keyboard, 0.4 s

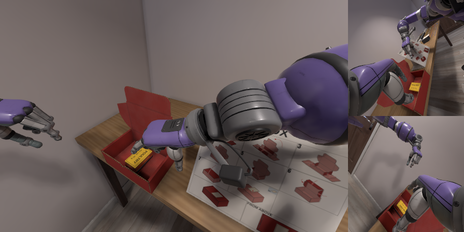R -43 262 198, -21 96 18, -94 -25 23, 72, tips 15 -12 123, 15 106 123, 6 43 75, -10 40 66. L -316 227 227, 28 94 18, -94 30 -14, 24, tips 15 -20 124, 15 -74 125, 6 -43 74, -10 -41 66. Base. Head 6 34. Camera 471, 0 56 83, 100 0 0

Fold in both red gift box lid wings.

R> x1 B -5 68 -9.3
